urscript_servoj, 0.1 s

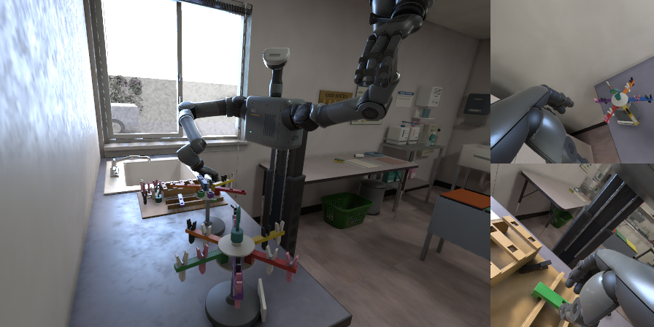R joints 72 49 -88 106 119 -81 -109, 380 -92 75, -7 1 -100, -99 15 7, 26, tips 17 26 124, 25 68 125, 6 68 125, -13 41 67. L joints 30 100 18 74 94 -101 -5, 440 606 580, 0 0 -100, -100 0 0, 96, tips 17 13 122, 29 -106 123, 6 -107 125, -18 -107 121. Torso joints 770. Base. Camera 1024 818 535, -67 -69 -28, -73 68 6
servoj([1.2536, 0.8532, -1.5328, 1.8482, 2.0745, -1.4105, -1.8972]) # right
rq_move(187) # right
set_thumb([0.017, 0.026, 0.124]) # right
set_index([0.025, 0.068, 0.125]) # right
set_middle([0.006, 0.068, 0.125]) # right
set_ring([-0.013, 0.041, 0.067]) # right
servoj([0.5234, 1.7519, 0.3069, 1.2912, 1.6424, -1.7623, -0.0953]) # left
rq_move(0) # left
set_thumb([0.017, 0.013, 0.122]) # left
set_index([0.029, -0.106, 0.123]) # left
set_middle([0.006, -0.107, 0.125]) # left
set_ring([-0.018, -0.107, 0.121]) # left
set_torso([0.770])
set_base([0.000, 0.000, 0.0000])

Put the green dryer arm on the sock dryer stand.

servoj([1.2390, 0.8409, -1.5412, 1.8374, 2.0503, -1.3993, -1.9099]) # right
rq_move(186) # right
set_thumb([0.017, 0.025, 0.124]) # right
set_index([0.025, 0.067, 0.125]) # right
set_ring([-0.013, 0.041, 0.066]) # right
